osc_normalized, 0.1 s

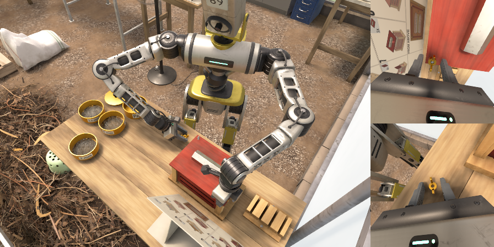R 233 -104 17, -21 67 -71, 96 29 0, 40. L 566 123 174, 0 0 -100, -88 48 0, 44. Base. Camera 916 61 1012, -60 -14 -79, -25 97 1

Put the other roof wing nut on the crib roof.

[0.000, 0.001, -0.002, 0.000, 0.000, 0.000, 1.00, 0.000, 0.000, 0.000, 0.000, 0.000, 0.000, 0.20, 0.000, 0.000, 0.000]
